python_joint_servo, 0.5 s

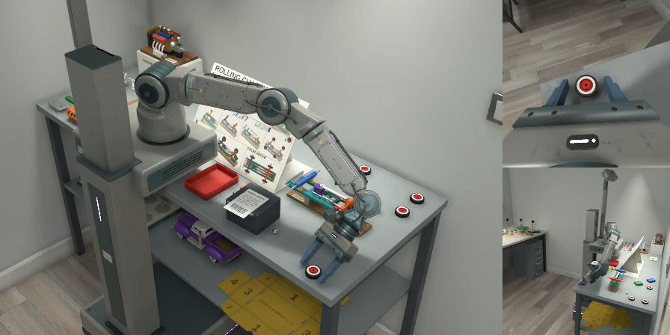R joints 71 82 -23 48 -16 75 -55, 26 -623 16, -67 21 -71, 29 96 1, 68. Torso joints 579. Base. Camera -931 -1278 1134, 61 56 -57, 68 -74 0
arm.servo_j([1.239, 1.427, -0.410, 0.837, -0.279, 1.308, -0.963])
arm.gripper.move(0.068)
torso.move(0.579)
base.move(0.000, 0.000, 0.000)

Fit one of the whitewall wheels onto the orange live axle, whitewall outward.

arm.servo_j([1.235, 1.384, -0.406, 0.878, -0.277, 1.299, -0.974])
arm.gripper.move(0.032)
